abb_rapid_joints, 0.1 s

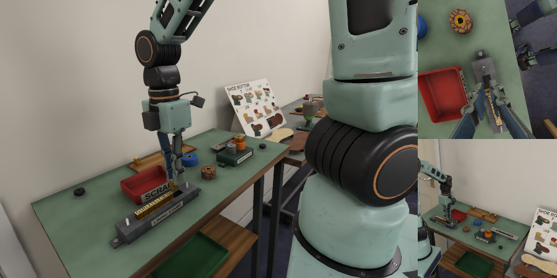R joints -40 6 -46 126 6 50 95, 378 -24 82, 0 0 -100, -97 26 0, 12. Torso joints 311. Base. Camera 92 330 343, 44 -82 -36, -89 -45 -5
MoveAbsJ [-40.0,6.1,-46.2,125.9,5.9,50.2,95.1], vmax, fine, tool0;
g_MoveTo 12.2;
Set_torso [310.5];
Set_base [0.0,0.0,0.0];

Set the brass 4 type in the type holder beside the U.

MoveAbsJ [-39.8,6.4,-46.1,126.1,6.2,49.9,94.8], vmax, fine, tool0;
g_MoveTo 0.0;
Set_base [-0.1,0.2,0.0];
